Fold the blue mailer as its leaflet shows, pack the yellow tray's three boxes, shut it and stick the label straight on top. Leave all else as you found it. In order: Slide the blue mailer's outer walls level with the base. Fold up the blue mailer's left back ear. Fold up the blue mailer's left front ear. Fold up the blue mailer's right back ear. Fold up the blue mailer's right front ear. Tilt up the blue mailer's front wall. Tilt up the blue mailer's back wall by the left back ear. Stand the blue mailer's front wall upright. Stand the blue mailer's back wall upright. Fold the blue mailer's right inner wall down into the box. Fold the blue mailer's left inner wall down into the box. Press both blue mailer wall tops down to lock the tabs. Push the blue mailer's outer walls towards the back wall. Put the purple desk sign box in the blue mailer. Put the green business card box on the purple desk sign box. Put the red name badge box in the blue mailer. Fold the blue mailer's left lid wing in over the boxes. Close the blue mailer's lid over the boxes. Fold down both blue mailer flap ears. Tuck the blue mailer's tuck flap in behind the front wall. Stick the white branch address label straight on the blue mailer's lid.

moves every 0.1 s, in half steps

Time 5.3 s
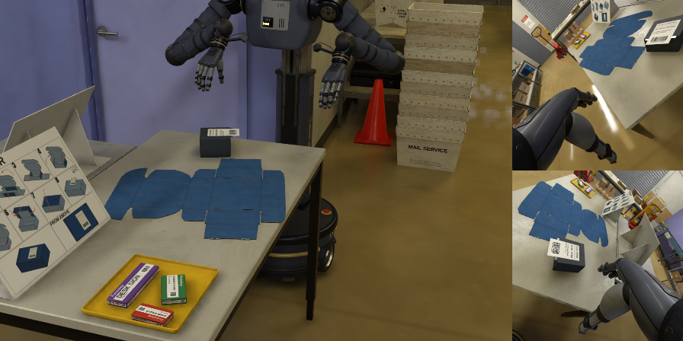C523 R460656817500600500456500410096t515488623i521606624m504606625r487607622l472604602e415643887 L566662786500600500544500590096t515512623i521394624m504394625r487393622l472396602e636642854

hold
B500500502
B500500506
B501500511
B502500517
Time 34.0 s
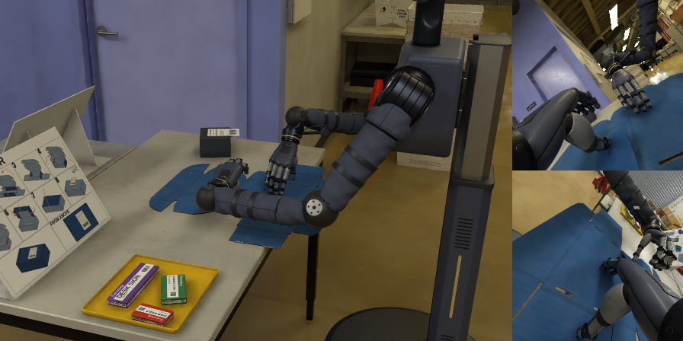C523 R525705693494600502465500406096t517482619i521611620m505615619r487615617l472612597e602671751 L491693667523564573481577439059t515489625i521416625m504415625r487415622l473412609e541672585

L501536517t500499499
L499518506t500500499
Rt498507502i500500499 L496488495t500504499
Rt498505501i500501499m499498501 L491444483t500506500e496492467
Rt498504501i500502499m499499501 L493416465t500505500e497486450
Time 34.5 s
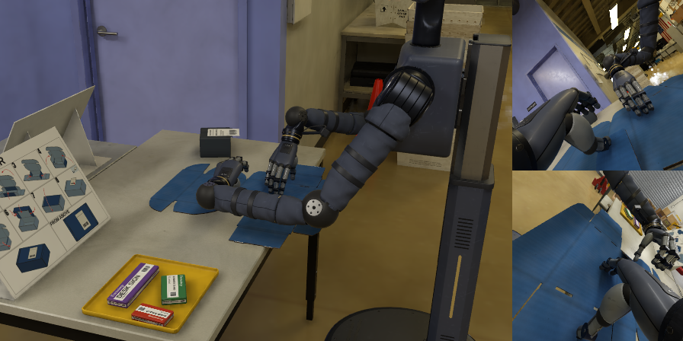C523 R525705693494600502465499406096t517482619i521611620m505614620r487615617l472612597e602671751 L491687666522564573481576439059t515490624i521416625m504415625r487415622l473412609e541672584

R501522503t498505501i500501500 L504416446
Rt498508503i500499501m499497502 L524440433t500501500
Ri500498501 L548470426
L565498427t500499500
Rt498507502 L571516428
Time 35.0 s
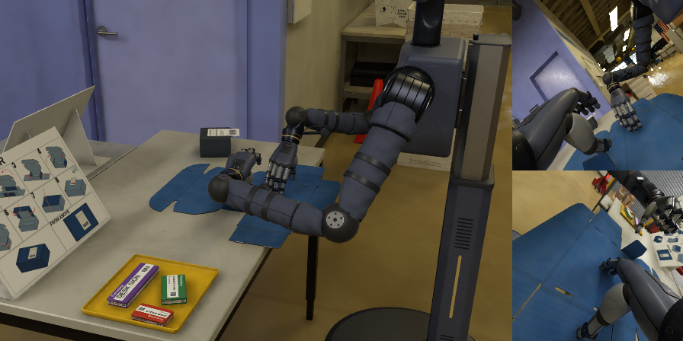C523 R525705693494600501465499406096t517482619i521611620m505614620r487615617l472612597e602671751 L502677647522565573481576438061t515492624i521416625m504415625r487415622l473412609e551671566

Rt498506502i500501500m499498502 L570528430
Rt498505501m499499501 L568534429
Rt498504501 L568536429e575488440
Rt498503501i500501499 L567538430e573484443
L567538430e574482451
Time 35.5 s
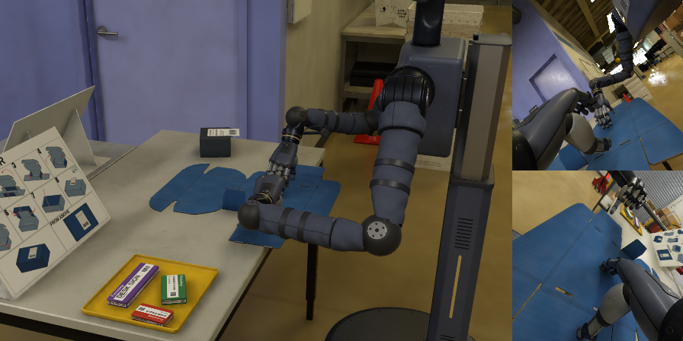C523 R525705693494600502465499406096t517482619i521612620m505614620r487615617l472612597e602671751 L520685629522564573481577439060t515491624i521416625m504415625r487415622l473412609e572670549

Rt498502501i500501499 L568538429
R501522503t498504501 L558550441
Rt498506502i500499501m499499502 L542572464
Rt498507502 L524566484
Rt498508503i500498501m499498502 L508534495
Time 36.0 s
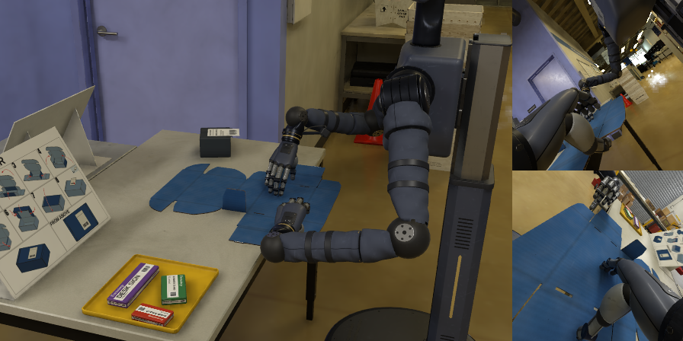C523 R525705693494600501465499406096t517481619i521612620m505614620r487615617l472612597e602671751 L534700616522564574481577439060t515491624i521416625m504415625r487415622l473412609e586668544

Rt498507502 L498510499498500499500
Rt498506502i500499500
Rt498505501i500501499m499499501
Rt498504501 L499508506
Ri500501500 L502522515
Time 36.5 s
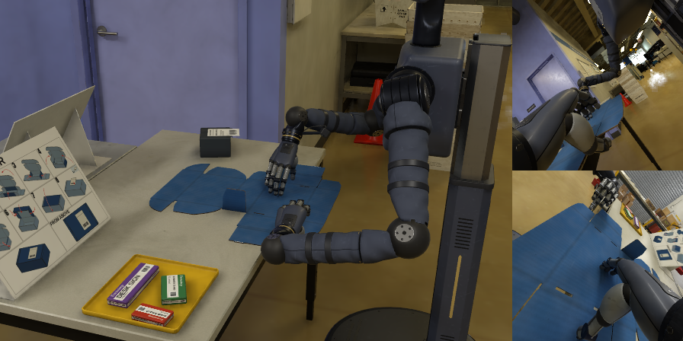C523 R525705693494600501465499406096t517482619i521612619m505614620r487615617l472612597e602671751 L534702617522564573481577439060t515491624i521416625m504415625r487415622l473412609e586669545

Rt498507503i500499501m499498502 L508520530
Rt498509503i500497501m499497502 L511504548
L511484548e504504505
Rt498507502i500499500m499498501 L507466532
Rt498506502i500501500m499498501 L501456517
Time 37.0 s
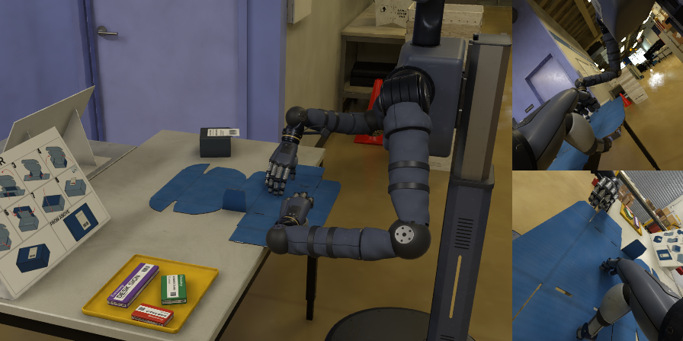C523 R525705693494600501465499406096t517481619i521610620m505614620r487615617l472612597e602671751 L537700626522565573481576438061t515492624i521416625m504415625r487415622l473412609e587670547

L500454516
Rt498507502 L502456524
L506460536t500498500
Rt498506502 L511466548
L513476557
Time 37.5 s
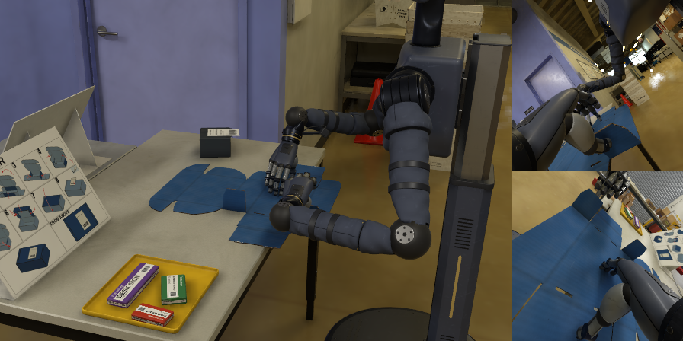C523 R525705693494600502465499406096t517481619i521611620m505614620r487615617l472612597e602671751 L540688635522565573481576438062t515492624i521416625m504415625r487415622l473412609e587670546

L514490559
L515504560t501497501
L514518555
Rt498505502m499499502 L511530544e498516522
L507540535
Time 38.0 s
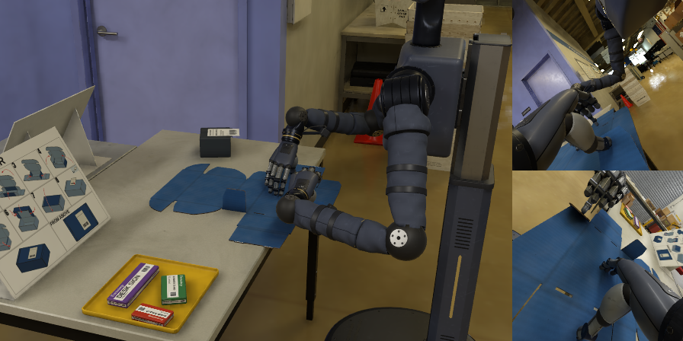C523 R525705693494600501465499406096t517481619i521611620m505614620r487615617l472612597e602671751 L544691649522564573481576438059t516490625i521416625m504415625r487415622l473412609e587675553

Ri500501500 L504546528
Rt498504501 L502538520
Rt498503501i500501499 L501520510t500500499
Rt498502500i500501499 L501496505495498504500t499503499
Rm499500501 L503470507489492510500t499506499
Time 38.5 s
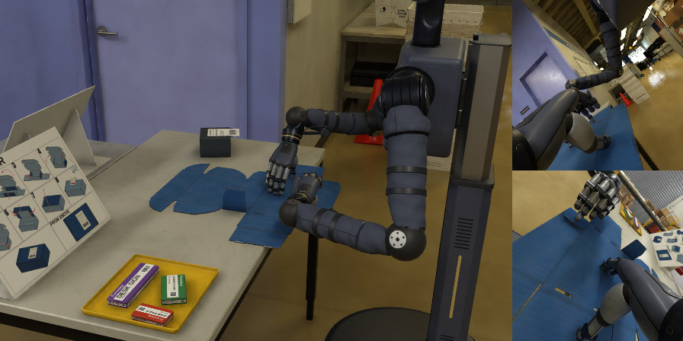C523 R525705693494600501465499406096t517481619i521612620m505613620r487615617l472612597e602672751 L545695652520567572480574436057t515488624i521416625m504415625r487415622l473412609e588677556

L507452509485488514500t499506500
Rt498505502i500499501m499499501 L514446511484486516500t499504500
Rt498508503i500497501m499498501 L521448515484486516500
Rt498510503 L526452518485486514500
Rt498509503i500498501 L520464514488488512500t500499500
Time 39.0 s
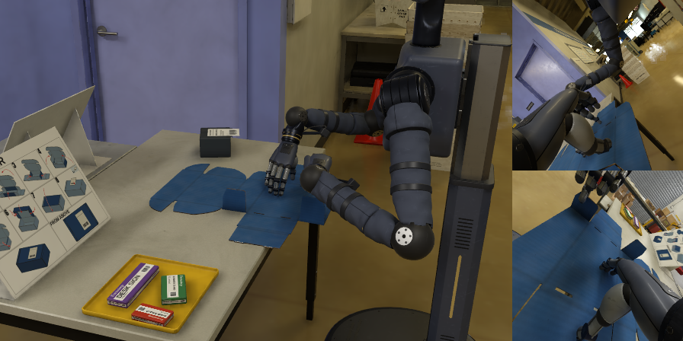C523 R525705693494600501465499406096t517481619i521611620m505614620r487615617l472612597e602672751 L550682655501578562479561423062t515492624i521416625m504415625r487415622l473412609e590671548

Rt498508503 L509482508
Rt499509503
Rt499508503
Rt498507502
Rt498505502i500501500
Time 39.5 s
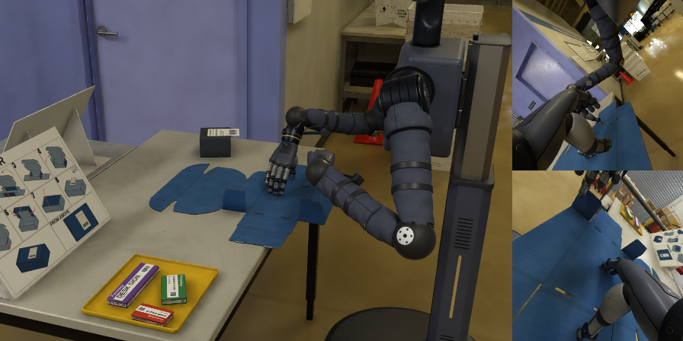C523 R525705693494600501465499406096t517481619i521611621m505614620r487615617l472612597e602672751 L551681656499579561480560422061t515492624i521416625m504415625r487415622l473412609e590671547

Rt498504501m499499501
Ri500501499
R500516504497500498500t498507502i500500499m499498502r500495503l500495504 L496502502499500502500t500504500i500495500m500495500r500495500l500499500
R500490507486498501500t499516504i500495501m499496502 L498508511492498502500t500513500i500487500m500487500r500488500l500492498
R501466510474498505500t499527506i500489504m499492503 L502512520486496503500t501516500i500482500m500480500r500483500l500486495
R498452515466498510500t500528505i500488504m500493502r500498501 L506512522484496507500t501522495i500476494m500475495r500481497l500481490
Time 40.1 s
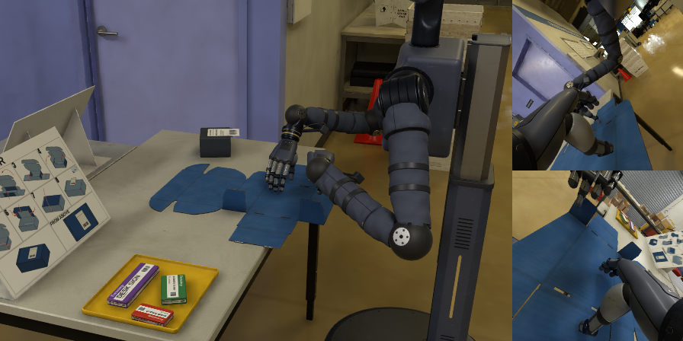C523 R525702693493599492466490407096t516494623i521607622m504610622r487610620l471607601e604671753 L551682658497582557480555419084t515502624i521403626m504403626r487404622l473405607e589672548

R494456526466498510500t500519502m500495501 L508510518484496507500i500483494m500484496r500484496
R484472539466496510500t499481497i500489502m500501502r500495501l501495503 L506510517484496507500t500513495i500489495m500490496r500487496
R475488550469496509500t499483499i500490501m500494502r500487501l501490506 L503514518485494505500t499506497i500492495l499494496
R472494555469498509500t500486499i500491501 L502514520485494505500l499496497
R473496556467498508500t500501500i500494500m500491501r500488500l500492504 L503514518484496507500
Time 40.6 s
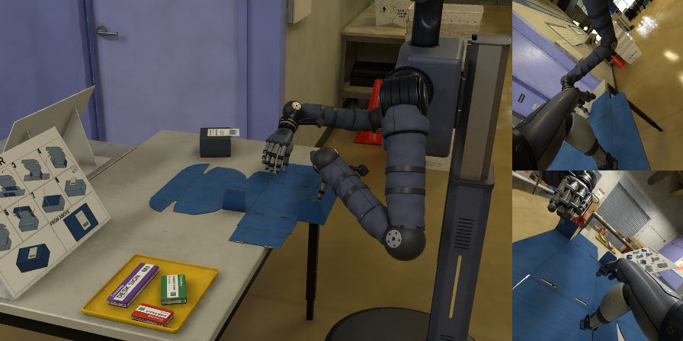C523 R520694704485591462471459413088t515493624i521590625m504602625r488599621l472598606e608671755 L552686662489589544481542411096t515520619i521388621m504386621r487385617l473392600e587677555

R473496556467498508500t500505500i500494500m500487500r500487500l500492503 L503518514485496505500l499497497
R480498537478498506500t500512500i500496500m500487500r500489500l500492503 L503516507l499497498
R492500514t500513500m500488500r500494500 L499508502497498501500l499497498
Rt500512501i500494500m500499500r500498500l500496501 Ll499497498
Rt500502500i500499500m500497500r500499500 L501500498l499497498
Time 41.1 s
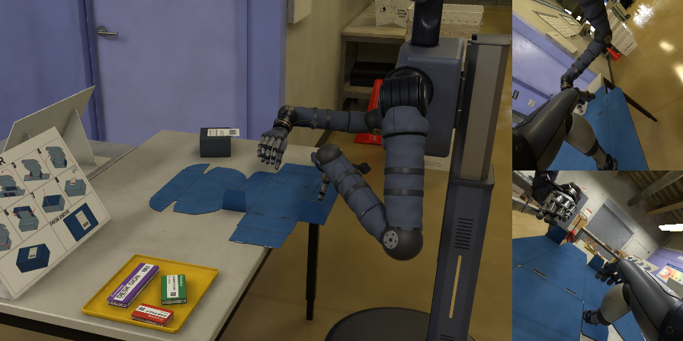C523 R516694711481583448474444421063t515507624i521584625m504587625r488586621l472588609e606671753 L552689664486592537482535408096t515520618i521387621m504386621r487385617l472391599e587679559

Rt500506500i500497500
Rt501514499i500495500m500494500
R499500502497500501500t500501500i500502500m500499500 L500504500
R494498515492500502500t500496500 L501524498499500502500
R485498529484498504500 L502546497
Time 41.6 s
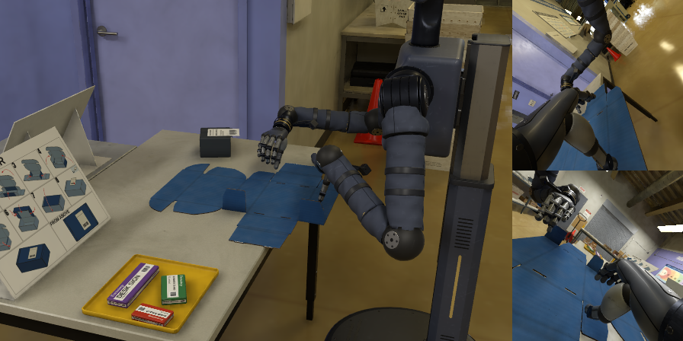C523 R516693711481582446474443422052t515515624i521581625m504584625r488585621l472587609e605671753 L552690664486592538482535408096t515520618i521387621m504386621r487385617l472388597e588679558

R480498537480498507500 L502552497497500501500
R481500540480498507500 L499548497
R479502543475496506500 L499544497
R479506543473496507500 L499540497
R484518528483498506500 L499526497e510500499
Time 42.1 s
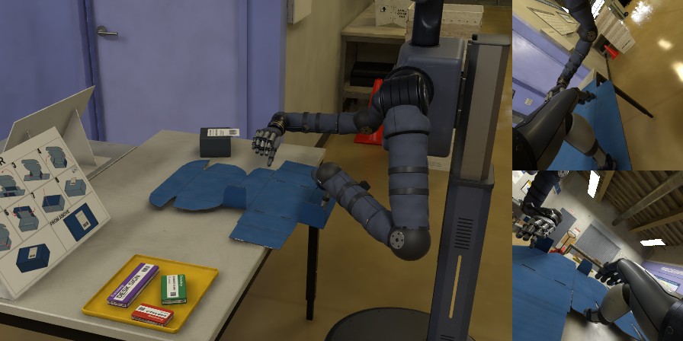C523 R510693723478566428480425437061t515509624i521584625m504585625r488585621l472587609e595669751 L552703663485592536482533407096t514520618i521387621m504386621r487385617l472388597e591677556

R490528508495500501500 Lt501501500
R494520487 Lt501501500
R491506472 L500492500
R489502463 L495460504490502497500
R490500466 L484430504480504495500t501500500
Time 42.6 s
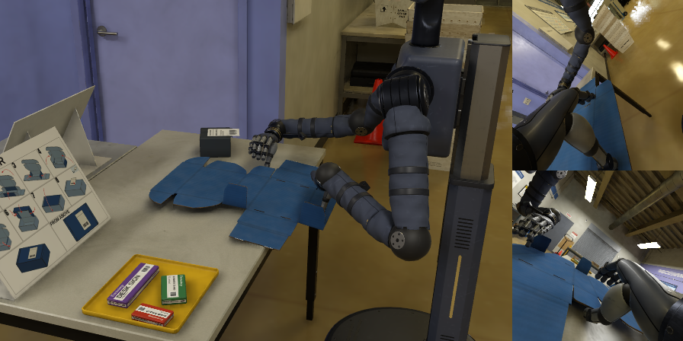C523 R507697719477564427481423439061t515508624i521584625m504585625r488585621l472587609e592670747 L552701663486593534481531407096t515521618i521387621m504386621r487385617l472388597e590678558

R493500480 L450448505475504495500
R497500493 L419486508476504493500e396512557
Rt500501500 L402508509476504493500e398502558
L400514508476504493500t499500500e402494556
L402514505475504495500e408486550
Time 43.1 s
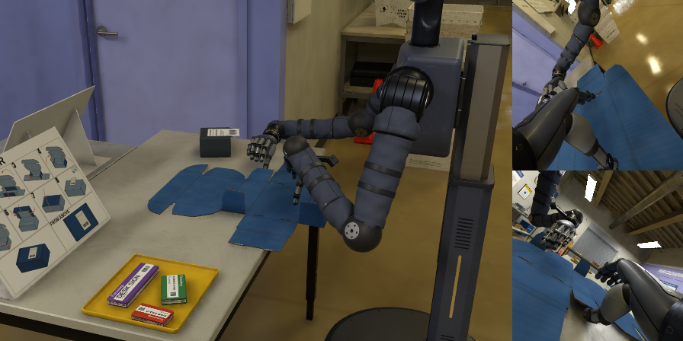C523 R506697716477564427481423439062t515508624i521584625m504585625r488585621l472587609e592670746 L531697664493599512479510403096t516520618i521387621m504386621r487385617l472388597e564680572

L408512499477504496500e420480541
L429510474488502497500
L455508450
Rt500501500 L470510438
L477514440
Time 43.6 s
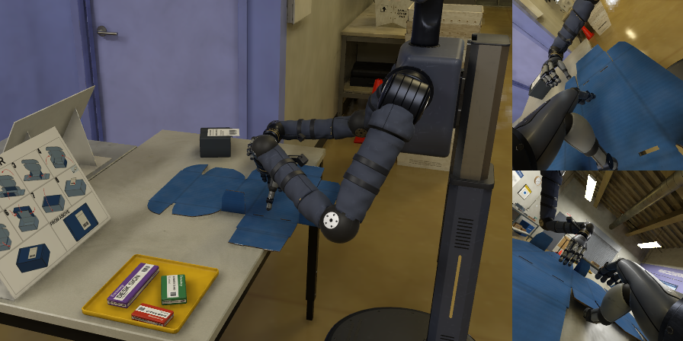C523 R506697716477564427481423439061t515508624i521584625m504585625r488585621l472587609e592670746 L515699657495600502477501403096t515520618i521387621m504386621r487385617l471388597e553676572

L486532461
L494544483
Rt500502500 L499538495
L499526497i501497498
L499526497i501496497
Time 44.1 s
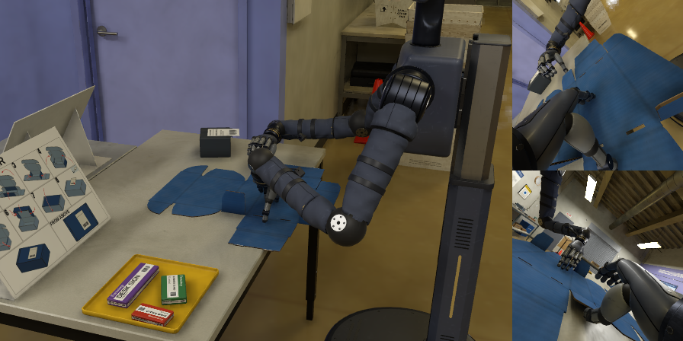C523 R507696716477564427481423439061t515509624i521584625m504585625r488585621l472587609e592670746 L512705650494600503477502403096t515521618i521387621m504385620r487385617l471388597e556675568

L499526497t501499500i501496496
Li501495495
Li500495495
Lt500498501i500500499m499501502
Lt500496502i499503502m499499500
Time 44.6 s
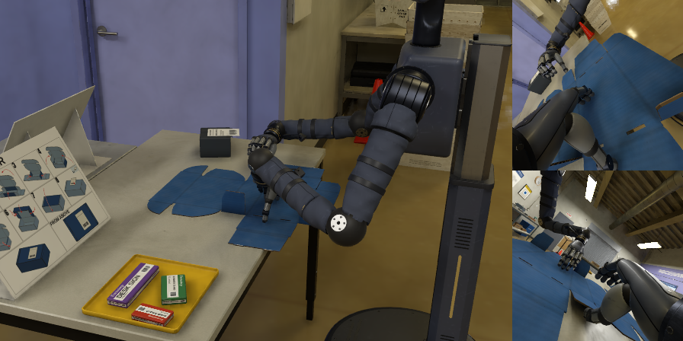C523 R507696716477564427481423439061t515509624i521584625m504585625r488585621l472587609e592670746 L512705650494600503477502403096t515521618i522382616m505385620r487385617l471388597e556675568

Lt500488504i499508504m499501501
L500526496t500480506i499511505m499504501
R494502499 Lt500478506i500510504
Lt500479506
Lt501480506
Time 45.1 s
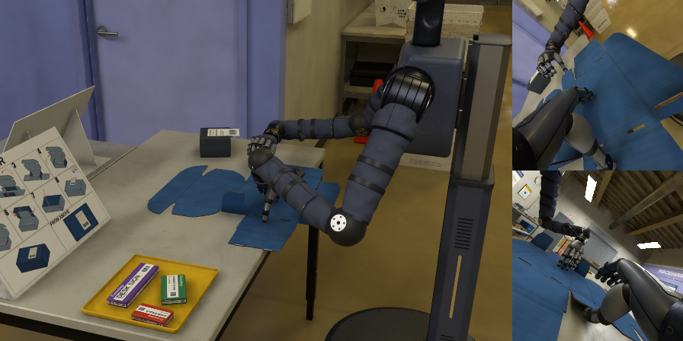C523 R507697716477564427481423439061t515509624i521584625m504585625r488585621l472587609e591670746 L512705650494600502477501403096t514520618i520388620m504384619r487385617l471388597e555675568

R496502500 Lt501481505i500507502
Lt501482505m500504502
Lt501483505i500506502
R493492489
R486476469500498500500
R482466452
R480460448
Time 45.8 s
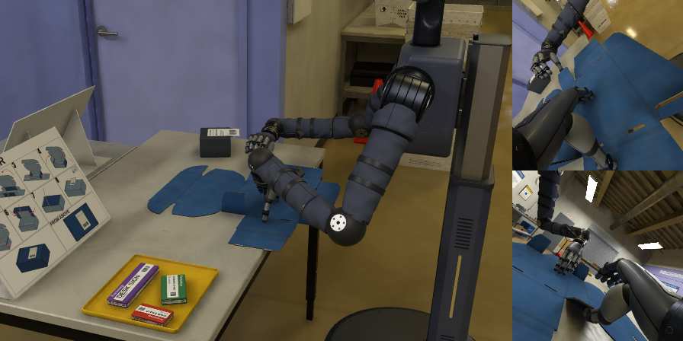C523 R505693712478564427482423438061t515509624i521584625m504585625r488585621l472587609e591671744 L512705650494600502477501403096t515520618i521388620m504384619r487385617l471388597e555675568

R480466444t500503500
R479478437e493506484
R477498433
R476516435
R479534441
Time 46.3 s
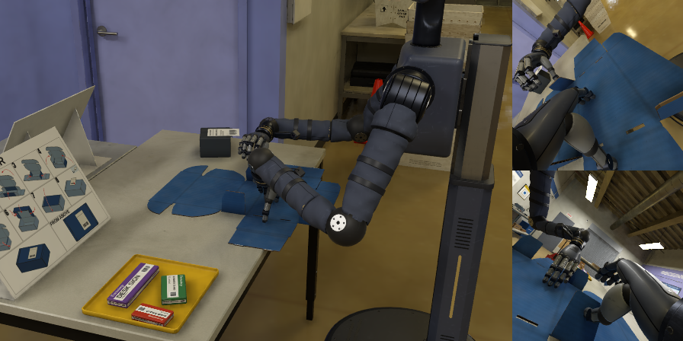C523 R500688694478564427482423438060t515509624i521584625m504585625r488585621l472587609e588673739 L512705650494600502477501403096t515520618i521388620m504384619r487385617l471388597e555675568

R482550452
R487548467t500501500
R493526484
R499486506t500499500
R504442521t500496500
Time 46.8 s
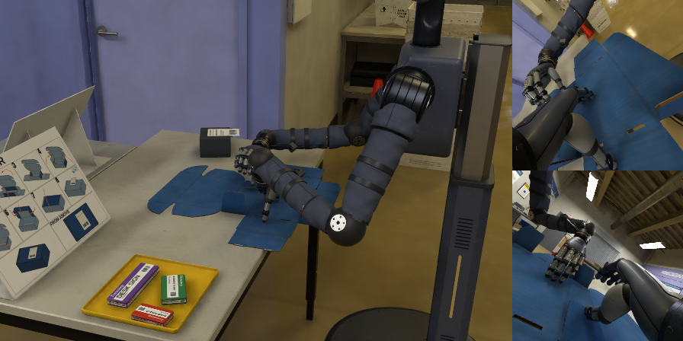C523 R498695686478564427482423438057t515513624i521584625m504585625r488585621l472587609e586674734 L512705650494600502477501403096t515520618i520388620m504384619r487385617l471388597e555675568

R515416534t500496500
R531418542e534494548
R554440542e555500549
R578470533e578512542
R594498526
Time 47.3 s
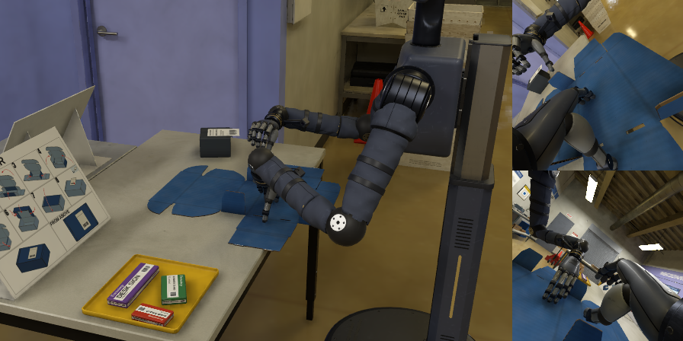C523 R510676696477565427482424438061t515509624i521584625m504585625r488585621l472587609e599674745 L512705650494600502477501403096t515520618i521388620m505384619r487385617l471388597e555675568

R598516523
R598526523
R596534522
R594538521
R594540521
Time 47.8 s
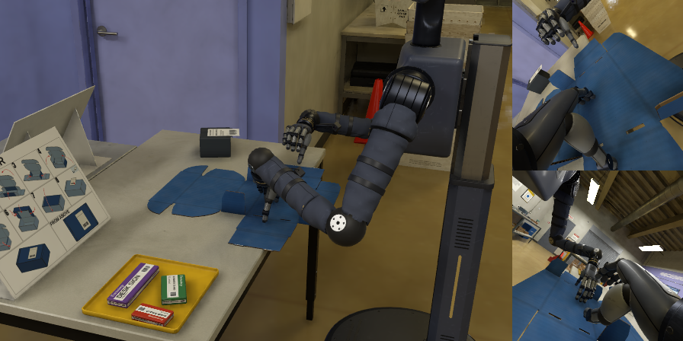C523 R537683702477564427482423438061t515509624i521584625m504585625r488585621l472587609e627677749 L512705650494600502477501403096t515520618i520388620m504384619r487385617l471388597e555675568

R594540521
R594538521
R580550517
R555572509e546492490
R528566503
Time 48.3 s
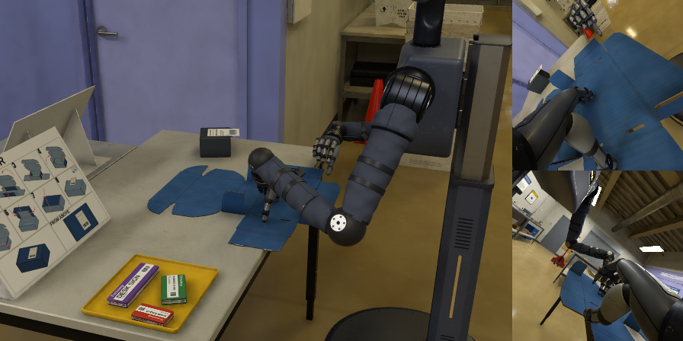C523 R561696707477564427482423439061t515509624i521584625m504585625r488585621l472587609e648674748 L512705650494600502477501403096t515520618i520388620m504384619r487385617l471388597e555675568

R509534501
hold
hold
hold
R493514489
R489526475
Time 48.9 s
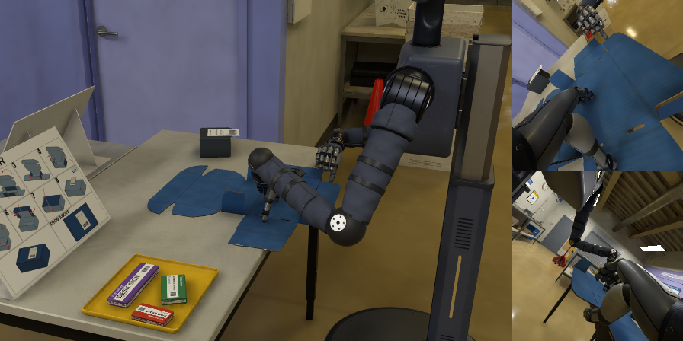C523 R562701706478564427482423438061t515509624i521584625m504585625r488585621l472587609e649674746 L512705650494600502477501403096t515520618i520388620m504384619r487385617l471388597e555675568

R483514458
R481494449
R484474460
R490462478
R492456486t500501500
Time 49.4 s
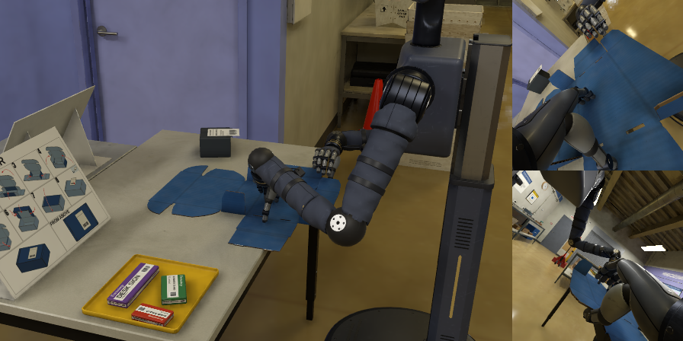C523 R559699696478564427482423438062t515508624i521584625m504585625r488585621l472587609e647676743 L512705650494600502477501403096t515520618i520388620m504384619r487385617l471388597e555675568

R490456485
R488458474
R484460460t500502500
R481470449
R480484444t500503500
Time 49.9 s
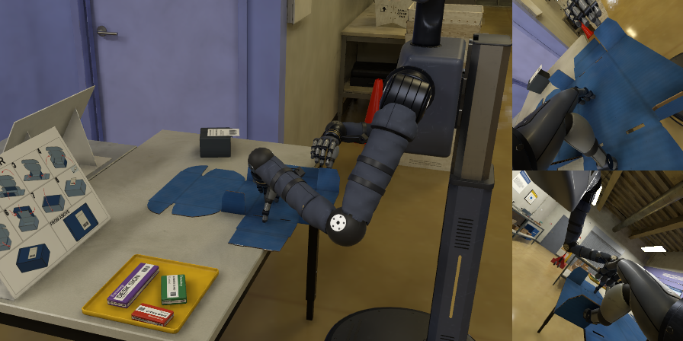C523 R556687687478564427482423438062t515507624i521584625m504585625r488585621l472587609e645677743 L512705650494600502477501403096t515520618i520388620m504384619r487385617l471388597e555675568

R478498443
R480510444
R482524452t500503500
R486536461
R488544470
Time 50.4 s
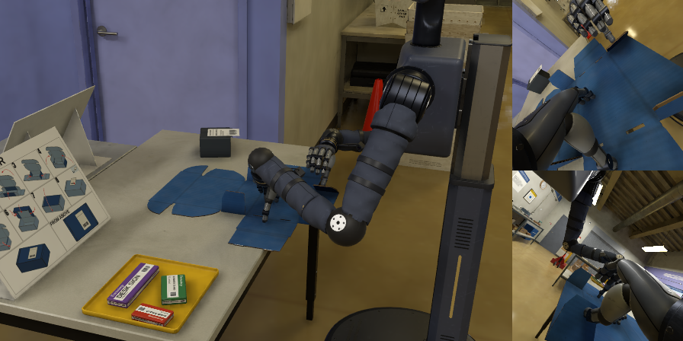C523 R552690675478564427482423438061t515509624i521584625m504585625r488585621l472587609e641682736 L512705650494600502477501403096t515520618i520388620m504384619r487385617l471388597e555675568

R489544475
R492530486
R496508495503502499500
R498482496511506502500t500497501
R499458490517510503500t500496501
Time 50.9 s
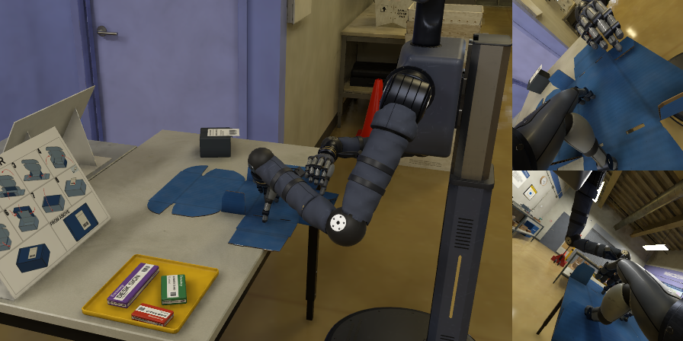C523 R551696670477566428481424437057t515513624i521584625m504585625r488585621l472587609e640683733 L512705650494600502477501403096t515520618i520388620m504384619r487385617l471388597e555675568

R505448484521512503500t500496500
R508448479523514504500t500498500
R511450474523514504500
R512456472520514505500
R506472482512508503500
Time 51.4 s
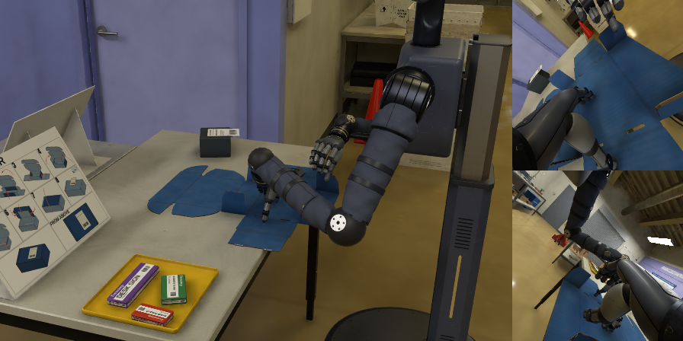C523 R554682665466578448475439425062t515508625i521584625m504585625r488585621l472587609e643681736 L512705650494600502477501403096t515520618i520388620m504384619r487385617l471388597e555675568

hold
R496500500500500500500
hold
hold
hold
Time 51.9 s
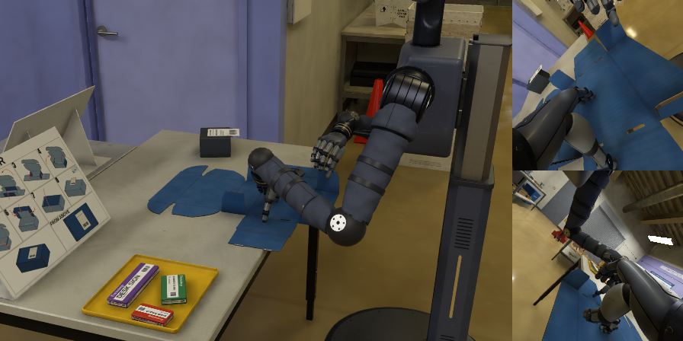C523 R554680664465579450475440424062t515508625i521584625m504585625r488585621l472587609e643681736 L512705650494600502477501403096t515520618i520388620m504384619r487385617l471388597e555675568

hold
R496506502499502502500t500499499i500502500m500502500r500502500l500501500
R500530504495510509500t500491499i500510500m500509500r500509500l500506498
R505554508493520516500t500491500r500509500
R521556503490524520500l501505498
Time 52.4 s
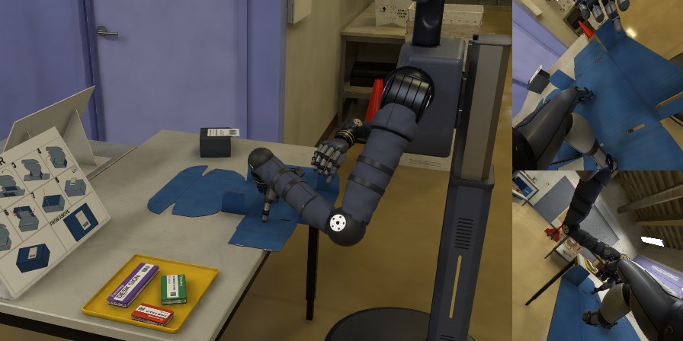C523 R554686665456575450473436428075t515502624i521592625m504592625r488592621l472591608e652679734 L512705650494600502477501403096t515520618i521388620m505384619r487385617l471388597e555675568

R536546498490524520500
R552534491492524521500
R557530490493524519500
R535552493496516511500
R501572498499508506500
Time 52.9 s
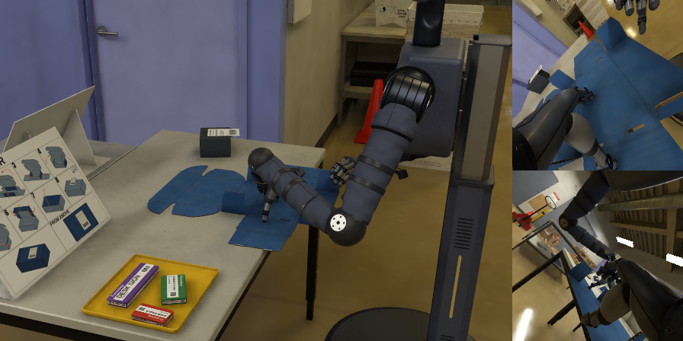C523 R566697663435562456471427439080t515499625i521594625m504594625r488594621l473594607e676669723 L512705650494600502477501403096t514520618i520388620m504384619r487385617l471388597e555675568

R462550505
R440510511501498498500
R449478507504488489500
R469460500510480480500
R474456496513480475500
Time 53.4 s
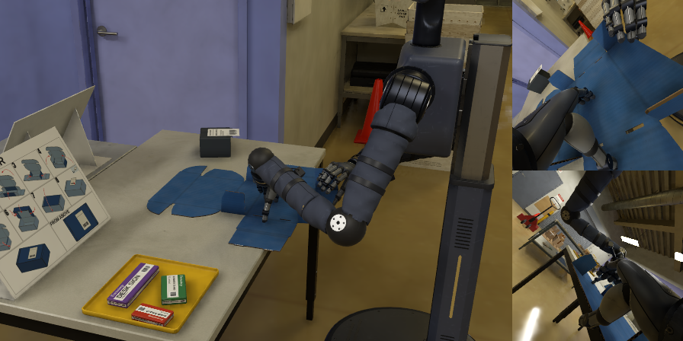C523 R557699664442567454470430435084t519495624i521594625m504594625r488594621l473594607e663675731 L512705650494600502478501403096t515520618i520388620m504384619r487385617l471388597e555675568

R473460495515486474500t495505500
R470468496518494474500
R467474497521502473500t493508501
R466480498518512474500t492508501
R467486501514520476500t492508501
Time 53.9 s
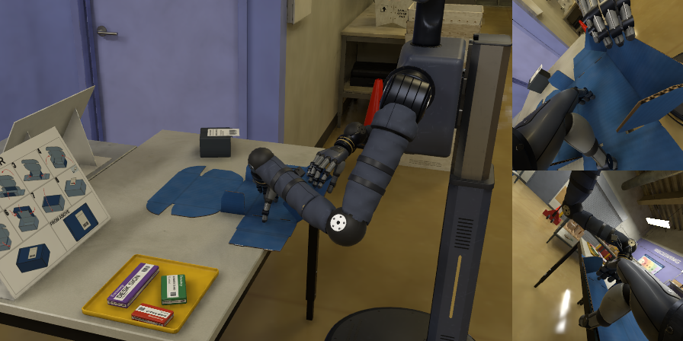C523 R552692664462586465456450425083t517496624i521594625m504594625r488594621l473594607e649682730 L512705650494600502478501402096t515520618i520388620m503384619r487385617l471388597e555675568

R467490504512524477500t493508500 Lt500485505i501505502
R466492506511526478500t494508500
R468494507511528478500e461518451
R468494507511528478500t496506501e456514469
R470496508508530482500t498505501e456510481 Lt501487504i501504502
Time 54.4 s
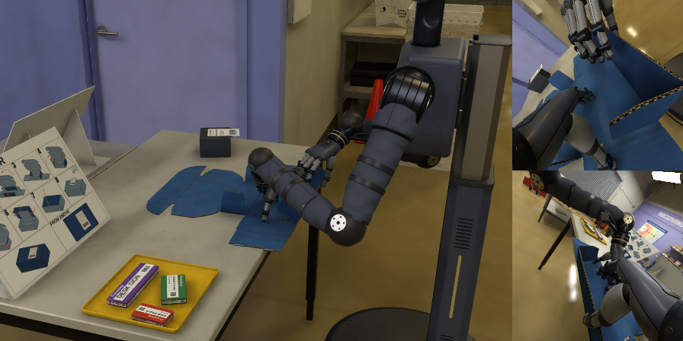C523 R545691666474595481430468436079t512500624i521594625m504594625r488594621l473594607e639687717 L512705650494600502478501402096t514519619i520388620m503384619r487385617l471388597e555675568

R471498510507532484500e458510484 Lt501488504m501504502
R475500511507532484500t499505501e460508485 Lt501489503i501503501
R475500511506532485500t500504501e459504487 Lt501490503m501503502
R474500512506532485500e459504490 Lt500491503i501502501
R476500513505532484500t501504501e454502491
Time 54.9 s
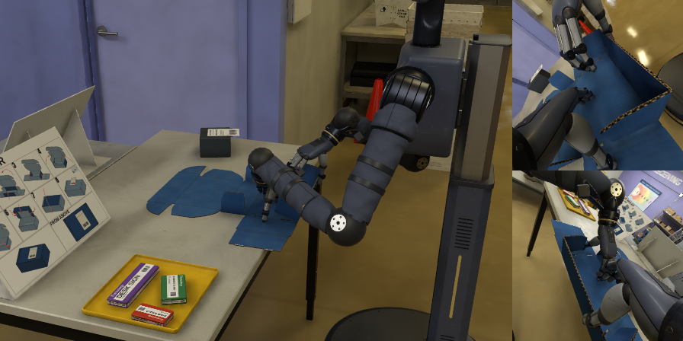C523 R540691670484599493411483458079t513500625i521594625m504594625r488594621l473594607e629689713 L512705650494600502478501402096t515520618i520388620m503384619r487385617l471388597e555675568

R476502513505532484500e453502493 Lt500487504i501504502m501504502
R477506515506532485500e455500497
R485520514505534487500t500504500e472498504 Lt501489503i501503501
R491534515503534488500t501505500e489498510 Lt501491503i501502501m501503501
R494544518502532489500e498500515 Lt501490503
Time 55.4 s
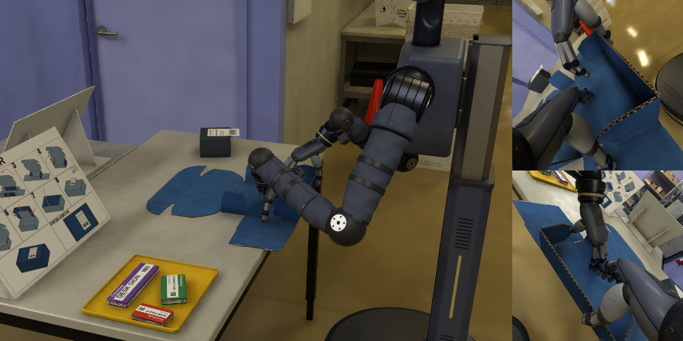C523 R537694673496600499401496487079t515500625i521594625m504594625r488594621l473594607e621688714 L512705650494600502478501402096t515519618i520388620m503384619r487385617l471388597e555675568

R495546516501530491500e499500518 Li501503501
R496550511501520494500t500503500e500498528
R496548507t500502500e501494538 L503520499
R495540504t499501500e503496530 L503488499t501489504m501504502
R495526504t499500501 L503456499499502497500t501488504i501505502m501505502
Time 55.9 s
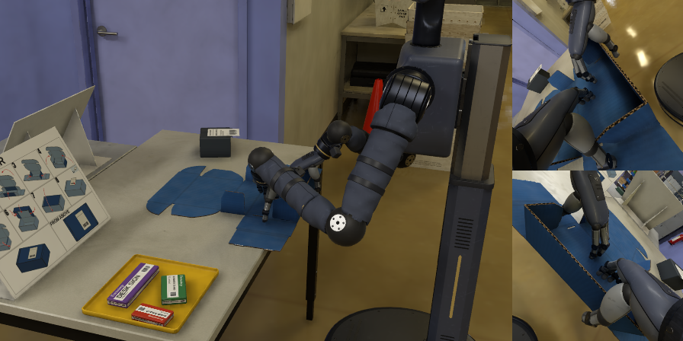C523 R537704675499600500400499501077t515502624i521594625m504593625r488594621l473594607e620688720 L512705650494600502478500402096t514518619i520388620m503384619r487385617l471388597e555675568

R501522503t499499501m499502501 L499456502
Rm499503501 L497480501t500510496i501495498m500498500
Rm499504501 L497498501t500512496
Rt501500500m500504502 Li500495498
L495498497499502497500t500501501i500502501m500503502r500506503l501509506
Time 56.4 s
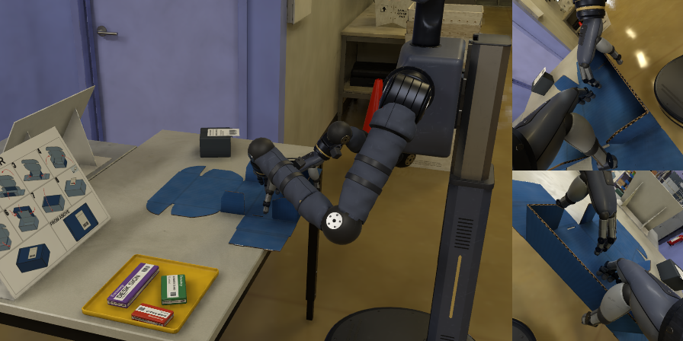C523 R536704675498600500400498501078t514500625i521594625m504592624r488594621l473594607e621688721 L513698650495600502477500403096t515519619i521387619m504386621r487385617l471388597e553674568

Rm500505502 L473482479498506485500t500491505i500510505m500512504r500513504l501515509e473488510
L446464461496510472500t500489505i500510505m500512504r500513504
Rm499506502 L431458464497512466500t500489504i500509504m500511503r500511502
L424460476495514465500t500490502i500508502m500510501r500512501
L420468497495514465500i500510501m500513500r500512500e408442553
